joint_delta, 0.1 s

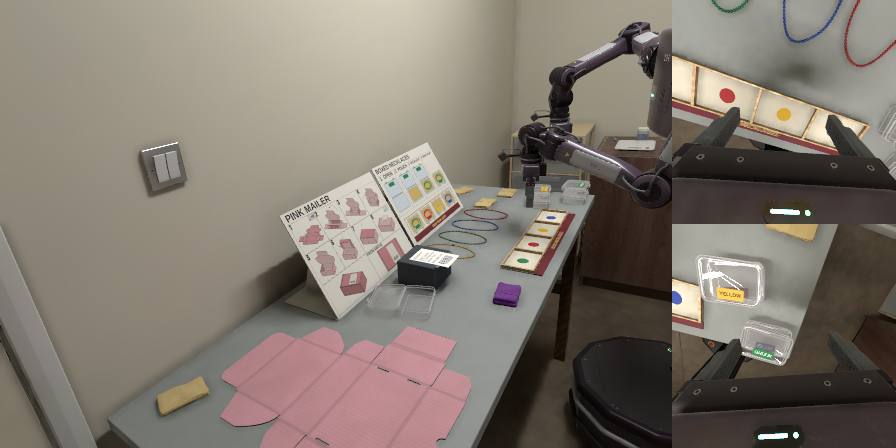R joints -7 104 -10 123 -68 4 118, 338 -392 177, -1 2 -100, 10 -99 -2, 110. L joints 13 -7 -32 97 3 -112 30, 443 -7 120, 0 0 -100, 0 -100 0, 110. Torso joints 799. Base. Camera 504 1421 605, 38 -85 -36, -92 -37 -11

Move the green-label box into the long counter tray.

R548513428503534513420500 B500500500
